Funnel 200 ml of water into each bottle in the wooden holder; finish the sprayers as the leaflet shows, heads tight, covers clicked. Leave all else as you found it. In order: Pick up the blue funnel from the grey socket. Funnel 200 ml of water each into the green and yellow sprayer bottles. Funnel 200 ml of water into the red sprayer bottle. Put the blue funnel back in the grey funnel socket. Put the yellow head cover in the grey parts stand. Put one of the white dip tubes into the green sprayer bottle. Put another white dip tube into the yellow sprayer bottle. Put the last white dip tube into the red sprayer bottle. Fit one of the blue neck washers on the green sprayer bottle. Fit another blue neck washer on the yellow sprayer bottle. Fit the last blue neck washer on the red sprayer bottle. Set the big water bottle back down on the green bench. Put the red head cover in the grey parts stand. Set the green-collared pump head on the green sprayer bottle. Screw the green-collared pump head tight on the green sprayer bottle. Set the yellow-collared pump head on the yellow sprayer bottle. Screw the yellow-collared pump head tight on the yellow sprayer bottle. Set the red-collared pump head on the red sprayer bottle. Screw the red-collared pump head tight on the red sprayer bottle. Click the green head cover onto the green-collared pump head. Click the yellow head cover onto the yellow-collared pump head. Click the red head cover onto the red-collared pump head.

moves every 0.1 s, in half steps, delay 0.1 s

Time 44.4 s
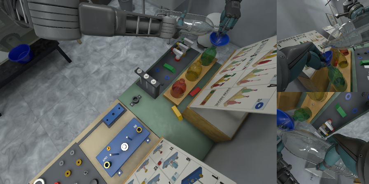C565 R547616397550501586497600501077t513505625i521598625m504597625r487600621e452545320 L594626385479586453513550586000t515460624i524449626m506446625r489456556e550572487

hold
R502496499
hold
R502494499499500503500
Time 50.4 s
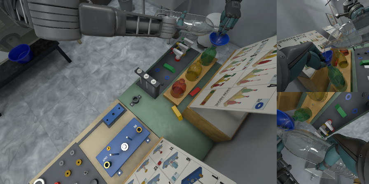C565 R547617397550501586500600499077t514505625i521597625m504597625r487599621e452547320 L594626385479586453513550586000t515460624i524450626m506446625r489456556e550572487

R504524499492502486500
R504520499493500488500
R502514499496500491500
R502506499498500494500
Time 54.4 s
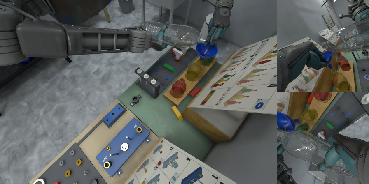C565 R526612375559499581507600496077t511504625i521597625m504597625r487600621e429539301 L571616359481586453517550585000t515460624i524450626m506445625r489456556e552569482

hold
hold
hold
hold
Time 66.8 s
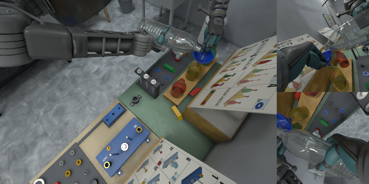C565 R525615376560500580492600505077t515504625i521597625m504596626r487598622e430541301 L570626360481585451515552584000t516460624i525449626m507446625r489456556e552574482

hold
hold
hold
hold
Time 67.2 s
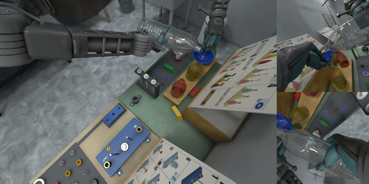C565 R525615376560500580492600505077t515504625i521597625m504596626r487598622e430541301 L570626360481585451515552584000t516460624i525449626m507446625r489456556e552574482

hold
hold
hold
hold
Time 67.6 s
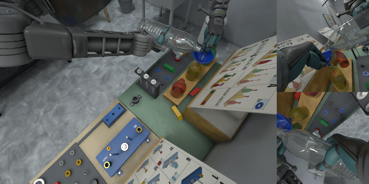C565 R525615376560500580492600505077t515504625i521597625m504596626r487598622e430541301 L570626360481585451515552584000t516460624i525449626m507446625r489456556e552574482

R502506499498500494500
R502516499494500490500
R502524499490500487500
R502524499490500485500
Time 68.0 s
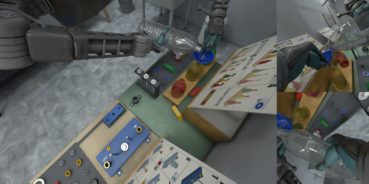C565 R526617376560500580496600504077t515504625i521597625m504596626r487598622e430543301 L570626359481585451515552584000t516460624i525449626m507446625r489456556e552574482

R503522497492500486500
R501520497493500488500
R502514499494500491500
R502510499496500495500
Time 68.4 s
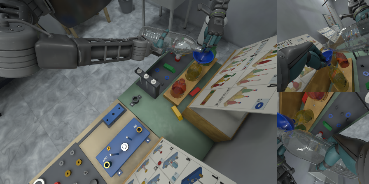C565 R526622375560498580507600497077t513504625i521596625m504596626r487599621e430549299 L570626359481585451515552584000t516460624i525449626m507446625r489456556e552574482

hold
R502500499
hold
hold
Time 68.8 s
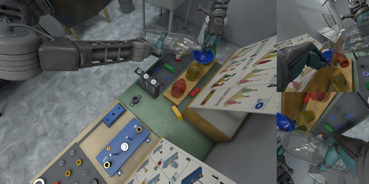C565 R526623375560498580509599495077t511504625i521596625m504596626r487599621e431550299 L570626360481585451515552584000t516460624i525449626m507446625r489456556e552574482

hold
R500498500
hold
hold
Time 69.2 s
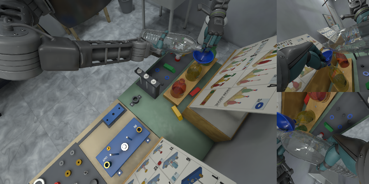C565 R526623375560498580509599495077t512504625i521596625m504596626r487599621e431549299 L570626360481585451515552584000t516460624i525449626m507446625r489456556e552574482

hold
hold
hold
hold
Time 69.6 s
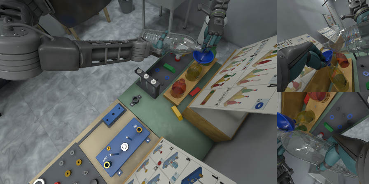C565 R526623375560498580509599495077t512504625i521596625m504596626r487599621e431549299 L570626360481585451515552584000t516460624i525449626m507446625r489456556e552574482

hold
hold
hold
hold
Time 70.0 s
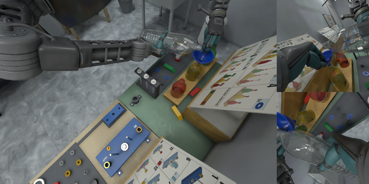C565 R526623375560498580509599495077t511504625i521596625m504596626r487599621e431549299 L570626360481585451515552584000t516460624i525449626m507446625r489456556e552574482

hold
R500494500 L500496500
R501476504501502502500 L500478500
R503456507501504502500 L499460498
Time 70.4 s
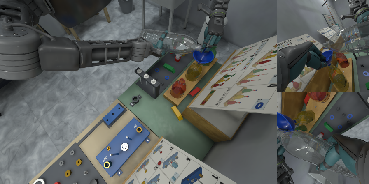C565 R526623376560498580509599495077t511504625i521596625m504596626r487599621e430548299 L570625360481585451515552584000t516460624i525449626m507446625r489456556e552573482

R501442504501506504500 L494448491
R491444493501508504500 L484450483500502500500
R472460474501510504500 L468468463500504500500
R458480459504510505500 L449488443502506499500e511484463
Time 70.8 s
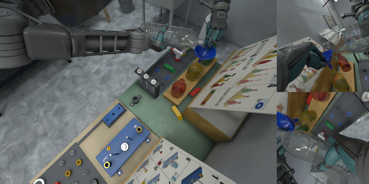C565 R525612375564499577508600495077t512504625i521596625m504596626r487599621e426538300 L568616357481585451515552584000t516460624i525449626m507446625r489456556e552570481

R449492449504512505500 L438500432502506499500e513486452
R449494449501512504500 L440500431502506499500
R448494452501512504500 L442502435502506499500
R452494455504510505500 L442500437500506500500
